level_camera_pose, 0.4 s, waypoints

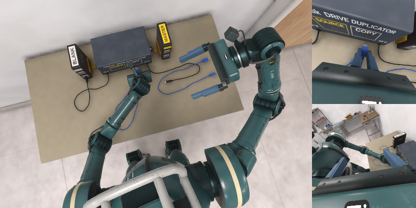R 93 544 168, -88 36 -30, -24 20 95, 110. L -97 989 326, -15 81 57, 97 0 25, 17. Base. Camera 1054, 0 99 16, 100 1 0
R523636292412536470476520595110 L476747331485581557597500525017 B500500500

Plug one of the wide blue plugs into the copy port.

L475748333485581557597500525000
